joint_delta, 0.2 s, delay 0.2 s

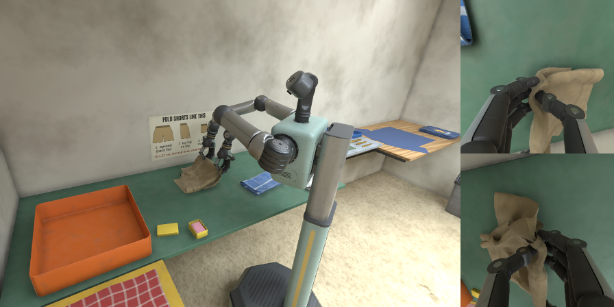R joints 101 25 -122 71 -53 22 -102, 678 -165 98, 11 22 -97, -43 -87 -25, 5, tips 0 -8 142, 23 9 144, 0 15 146, -23 9 145. L joints 105 -18 -119 74 -74 16 63, 508 -85 97, 11 21 -97, 44 87 23, 2, tips 0 5 141, 23 -6 144, 0 -15 147, -23 -5 144. Torso joints 726. Base. Camera -187 1069 830, 44 -80 -42, -86 -51 7

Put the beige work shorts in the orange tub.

R509498503499492506501495t500515492i500494497m500487495r500493497 L510506507507494506498498t500485492i500506497m500516494r500505497 B500500500
